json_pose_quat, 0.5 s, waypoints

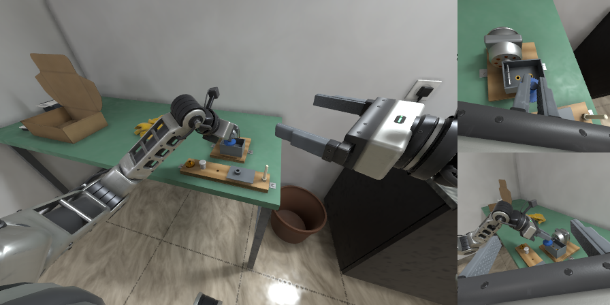R 387 -24 301, 51 85 -7, 85 -50 15, 110. L 551 157 132, 72 -24 -65, -32 -95 0, 12. Camera 122 26 411, 75 23 -62, 30 -95 0
{"right": {"position": [0.387, -0.024, 0.301], "rotation": [0.290, -0.608, -0.407, -0.617], "gripper": 0.110}, "left": {"position": [0.551, 0.157, 0.132], "rotation": [0.067, 0.897, -0.145, 0.412], "gripper": 0.012}}

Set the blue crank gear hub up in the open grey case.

{"right": {"position": [0.387, -0.024, 0.302]}, "left": {"position": [0.598, 0.142, 0.103], "rotation": [0.062, 0.897, -0.138, 0.416], "gripper": 0.000}}
